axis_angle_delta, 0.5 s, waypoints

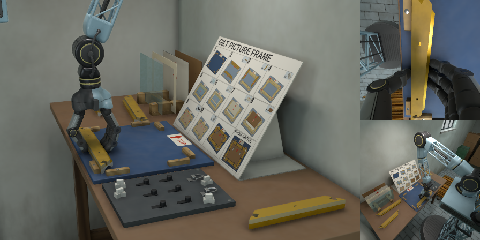R 396 -1 24, 2 0 -100, 100 -8 2, 39, tips 0 -32 176, 30 30 178, 0 30 178, -30 30 178. Base. Camera 26 -1308 538, 42 85 -31, 90 -45 0

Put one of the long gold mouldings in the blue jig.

position: 0.0 0.2 2.3; rotation: -0.38 0.45 -0.81 0.1; gripper: 5.1; thumb: 0.0 -0.6 0.0; index: 0.0 0.6 0.0; middle: 0.0 0.6 0.0; ring: 0.0 0.6 0.0
base: 0.0 0.0 0.0
